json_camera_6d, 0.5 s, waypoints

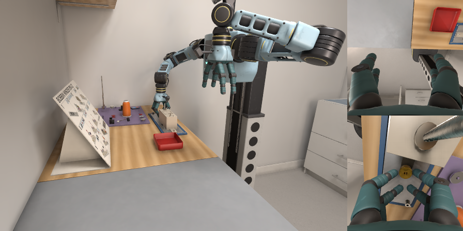R -78 -10 1315, -2 96 29, -84 14 -53, 29, tips 18 -22 131, 19 23 131, -19 11 128, -19 -12 127. L 150 -98 728, -2 96 29, -31 -28 91, 112, tips 19 66 131, 19 -66 131, -19 -66 131, -19 66 131. Base. Camera 406, 2 -96 -29
{"right": {"position": [-0.078, -0.010, 1.315], "rotation": [0.546, 0.250, -0.799, -0.837, 0.144, -0.527], "gripper": 0.029, "thumb": [0.018, -0.022, 0.131], "index": [0.019, 0.023, 0.131], "middle": [-0.019, 0.011, 0.128], "ring": [-0.019, -0.012, 0.127]}, "left": {"position": [0.150, -0.098, 0.728], "rotation": [-0.949, 0.076, -0.305, -0.314, -0.280, 0.907], "gripper": 0.112, "thumb": [0.019, 0.066, 0.131], "index": [0.019, -0.066, 0.131], "middle": [-0.019, -0.066, 0.131], "ring": [-0.019, 0.066, 0.131]}, "base": [0.000, 0.000, 0.000]}

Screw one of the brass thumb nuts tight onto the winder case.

{"right": {"position": [-0.076, -0.011, 1.316], "rotation": [0.403, 0.274, -0.873, -0.915, 0.099, -0.391], "gripper": 0.006, "thumb": [0.018, -0.015, 0.129], "index": [0.019, 0.012, 0.129], "middle": [-0.019, 0.010, 0.129], "ring": [-0.019, -0.011, 0.128]}, "left": {"position": [0.151, -0.098, 0.728], "rotation": [-0.949, 0.075, -0.305, -0.314, -0.280, 0.907], "gripper": 0.112, "thumb": [0.019, 0.066, 0.131], "index": [0.019, -0.066, 0.131], "middle": [-0.019, -0.066, 0.131], "ring": [-0.019, 0.066, 0.131]}, "base": [0.000, 0.000, -0.001]}
